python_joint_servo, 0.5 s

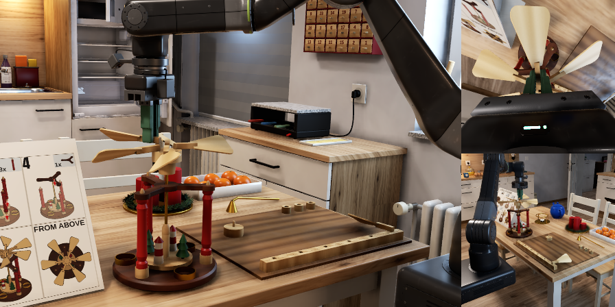R joints -48 49 46 0 86 17, 538 439 276, -1 -1 -100, 52 -86 0, 9. Torso joints 425. Base. Camera -440 918 449, 81 -56 -18, -56 -83 3
arm.servo_j([-0.843, 0.848, 0.797, -0.001, 1.503, 0.299])
arm.gripper.move(0.009)
torso.move(0.425)
base.move(0.000, 0.000, 0.000)

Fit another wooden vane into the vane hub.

arm.servo_j([-0.842, 0.855, 0.821, 0.000, 1.474, 0.315])
arm.gripper.move(0.006)
